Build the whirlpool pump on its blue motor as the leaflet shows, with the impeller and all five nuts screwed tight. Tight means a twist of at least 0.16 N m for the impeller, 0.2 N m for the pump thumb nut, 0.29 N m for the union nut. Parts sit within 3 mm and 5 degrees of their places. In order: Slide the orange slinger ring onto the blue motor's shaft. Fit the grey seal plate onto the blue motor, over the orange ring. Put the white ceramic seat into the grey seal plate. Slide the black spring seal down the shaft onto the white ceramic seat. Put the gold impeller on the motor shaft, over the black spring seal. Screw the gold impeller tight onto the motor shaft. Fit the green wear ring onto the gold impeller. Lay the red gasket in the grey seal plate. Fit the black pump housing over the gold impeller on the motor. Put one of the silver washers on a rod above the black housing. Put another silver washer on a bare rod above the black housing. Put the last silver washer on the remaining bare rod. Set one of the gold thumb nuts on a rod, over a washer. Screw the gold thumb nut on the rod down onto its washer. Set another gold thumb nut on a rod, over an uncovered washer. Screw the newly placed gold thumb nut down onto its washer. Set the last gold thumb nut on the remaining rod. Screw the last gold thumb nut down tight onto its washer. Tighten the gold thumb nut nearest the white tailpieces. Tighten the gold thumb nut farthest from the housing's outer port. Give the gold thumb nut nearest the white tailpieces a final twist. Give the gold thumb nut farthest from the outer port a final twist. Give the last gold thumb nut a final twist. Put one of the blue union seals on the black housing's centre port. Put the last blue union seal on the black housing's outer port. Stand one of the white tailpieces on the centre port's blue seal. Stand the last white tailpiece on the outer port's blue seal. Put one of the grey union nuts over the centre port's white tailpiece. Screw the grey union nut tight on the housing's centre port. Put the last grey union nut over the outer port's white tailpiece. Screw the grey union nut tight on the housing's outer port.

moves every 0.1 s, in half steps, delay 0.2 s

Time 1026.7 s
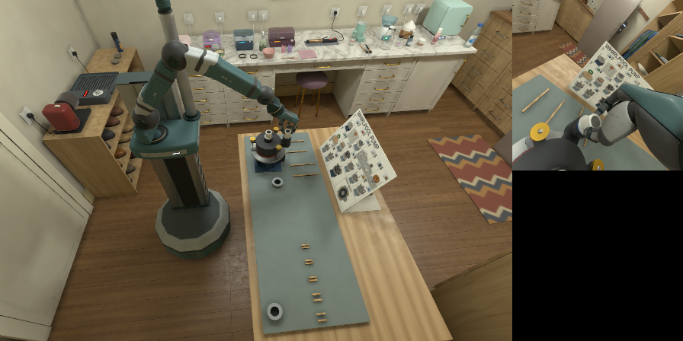C552 R539702474500600500600500499013t516527624i516565625m507545563e431610472

R500502500
R500504500
hold
hold
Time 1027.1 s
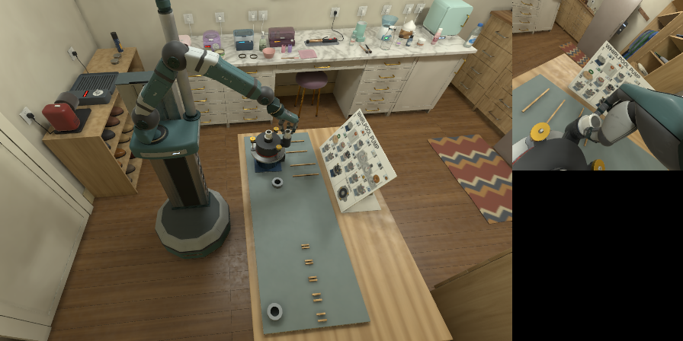C552 R539703474500600500600500499013t516527624i516565625m507545563e431610472

Rt500520493
hold
R500500500
R500498497
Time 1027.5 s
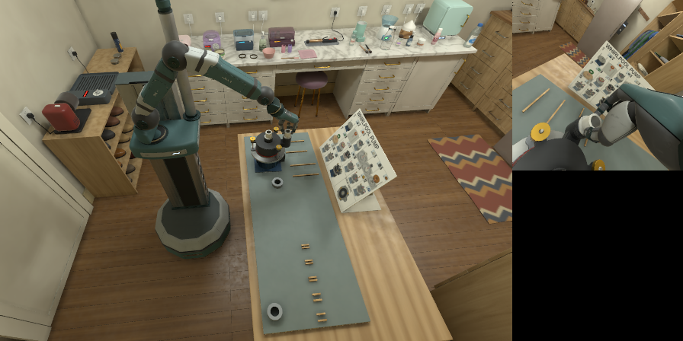C552 R539703474500600500600500499013t516527624i516565625m507545563e431611472

R500500497
R500502500
R500504500
R500504500
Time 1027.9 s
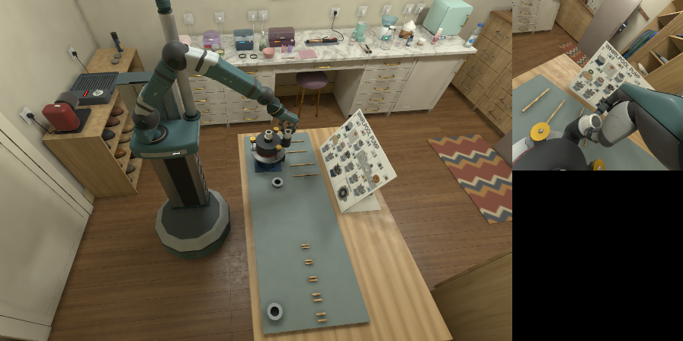C552 R539703474500600500600500499013t515528624i516566626m507545563e431610472

hold
R500502497
R500500497
hold
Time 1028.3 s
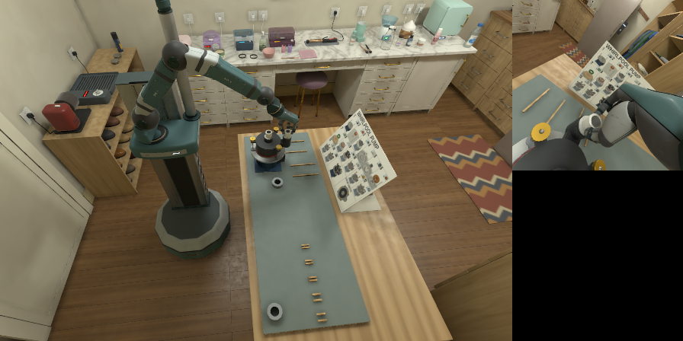C552 R539703474500600500600500499013t515528624i516566626m507545563e431611472

R500502500
hold
R500504500
hold
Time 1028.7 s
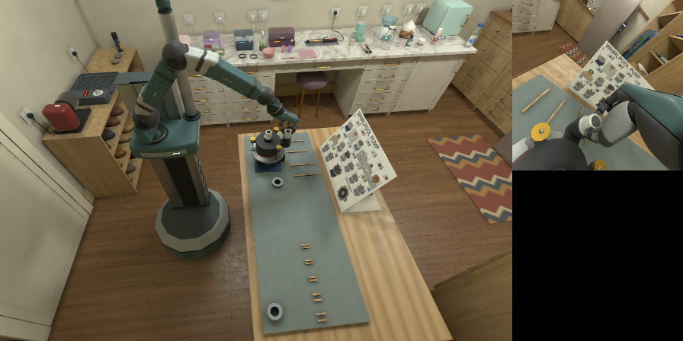C552 R539703474500600500600500499013t515528624i516566626m507545563e431611472

R497500497
R499500499
hold
R500502500
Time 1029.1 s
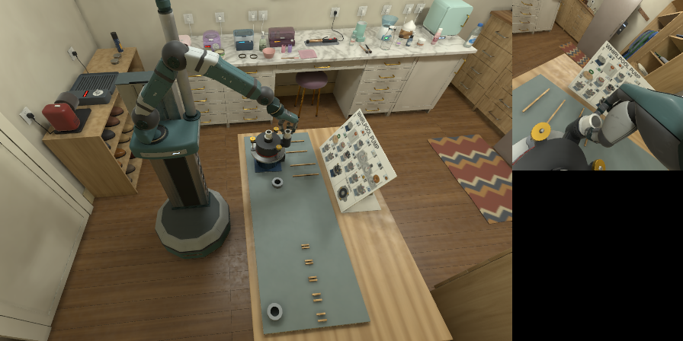C552 R538703474500600500600500499013t515528624i516566626m507545563e431610472

R500504500
hold
hold
R499500499
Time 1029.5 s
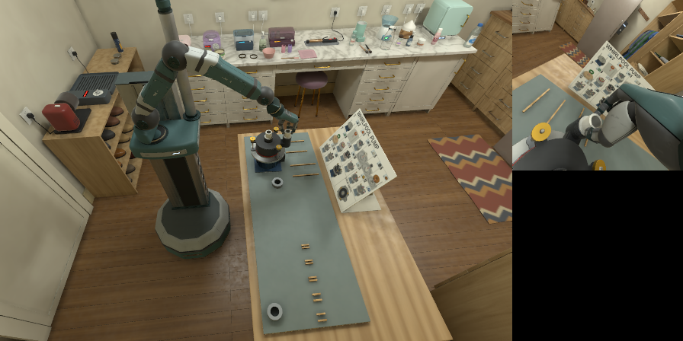C552 R538703474500600500600500499013t515528624i516566626m507545563e431611472

hold
R500502500t503519495i503479493
hold
R500504500
hold
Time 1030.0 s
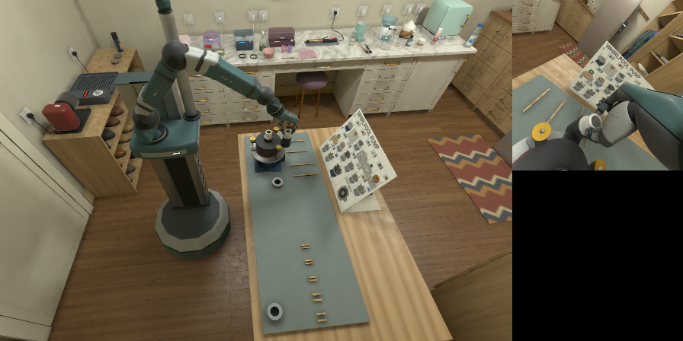C552 R538703474500600500600500499013t515528624i516566626m507545563e431610472

R499502501
R500500500
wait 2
R500502500
R500504500
hold
R503502500
R504500502
R503500500
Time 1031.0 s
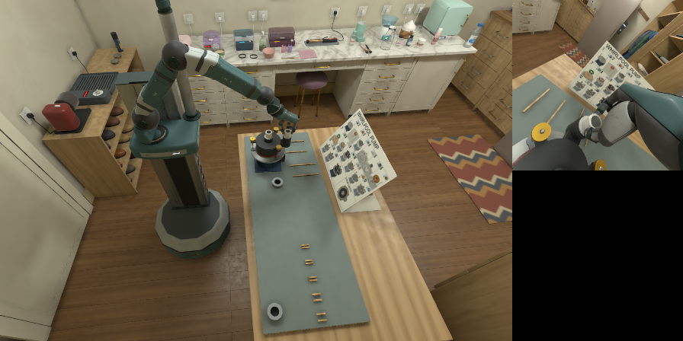C552 R539703474500600500600500499013t515527624i516565626m507545563e431611472

R503498497
R500498497
R500500500
hold
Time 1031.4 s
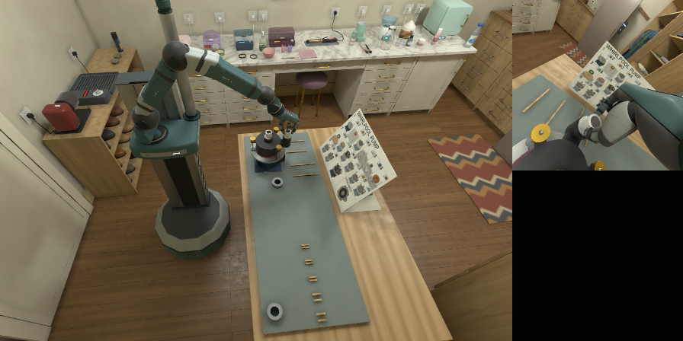C552 R539703474499600500600501499013t516527624i516565625m507545563e431611472

R500502500
R500504500
hold
R500504497
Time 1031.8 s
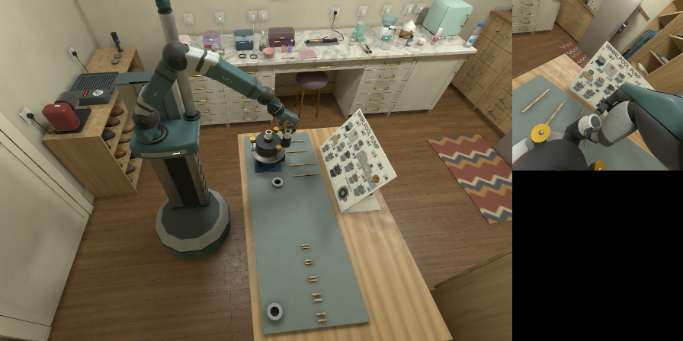C552 R539703474500600500600500499013t516527624i516565625m507545563e431611472

hold
R502500496
R500500497
R499502499
hold
R500504500
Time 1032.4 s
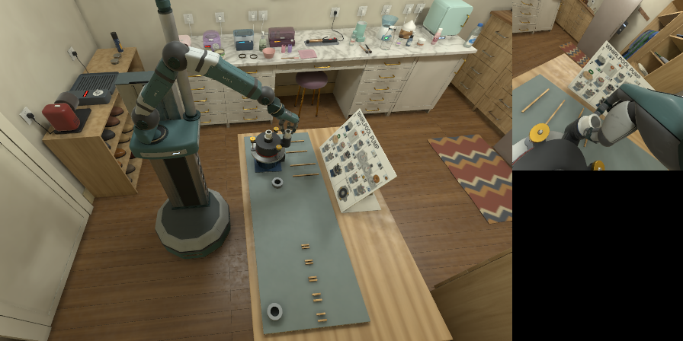C552 R539703474500600500600500499013t516527624i516565625m507545563e431611472

hold
R499504496
R498500494
hold
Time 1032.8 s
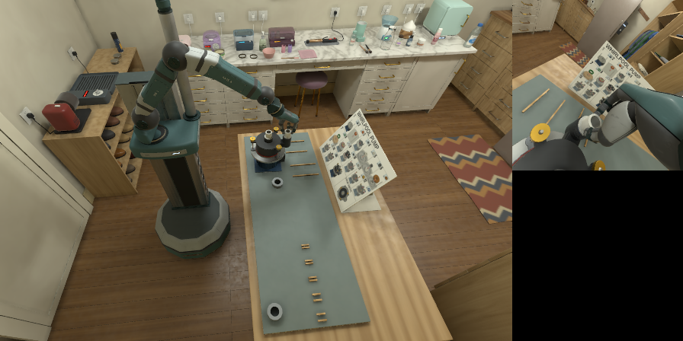C552 R539703474500600500600500499013t516527624i516565625m507545563e431611472

R500504500
hold
R500502500
hold
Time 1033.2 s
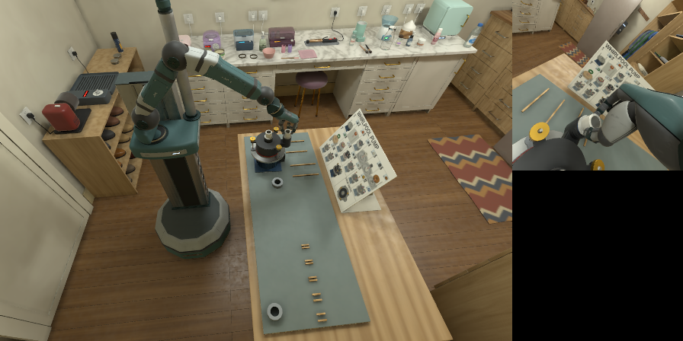C552 R539703474500600500600500499013t516527624i516565625m507545563e431611472

hold
R497500497
R496498496
hold
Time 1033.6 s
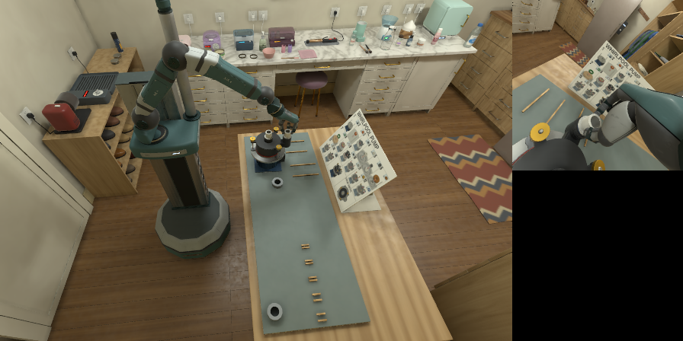C552 R539703474500600500600500499013t516527624i516565625m507545563e431611472

R494498500
R499498501
R501500501
R500502500t501521493
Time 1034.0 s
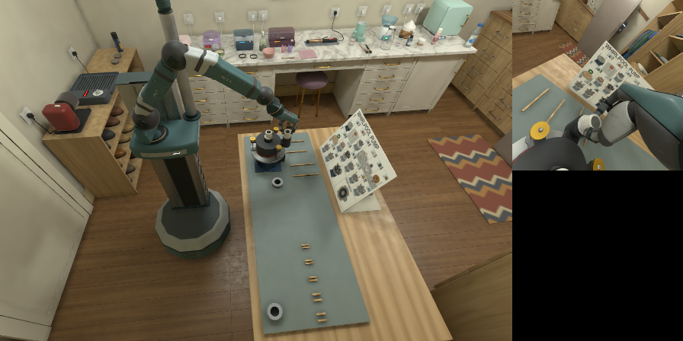C552 R538703473500600500600500499013t516527624i516565625m507545563e430610472

R500502500
R499504499
hold
hold
